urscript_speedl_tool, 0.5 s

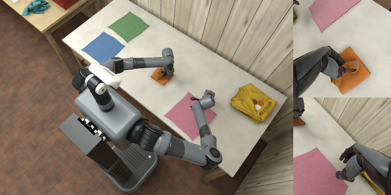R 329 1318 617, 0 100 1, 45 -1 89, 38, tips 16 20 123, 26 74 124, 6 74 125, -15 74 121. L 65 1378 875, -40 85 34, -64 -53 56, 2, tips 17 -40 122, 25 -59 125, 6 -60 125, -13 -53 121. Base. Camera 2230, -4 90 44, 100 4 0

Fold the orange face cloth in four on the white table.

speedl(in_tool([0.000, 0.000, 0.000, 0.00, 0.00, 0.00]), a=5) # right
rq_move(156) # right
set_thumb([0.000, 0.000, 0.000]) # right
set_index([0.000, 0.000, 0.000]) # right
set_middle([0.000, 0.000, 0.000]) # right
set_ring([0.000, 0.000, 0.000]) # right
speedl(in_tool([-0.002, -0.020, 0.011, -0.04, -0.01, -0.01]), a=5) # left
rq_move(255) # left
set_thumb([0.000, 0.000, 0.000]) # left
set_index([0.000, 0.000, 0.000]) # left
set_middle([0.000, 0.000, 0.000]) # left
set_ring([0.000, 0.000, 0.000]) # left
set_base([0.000, 0.000, 0.000])
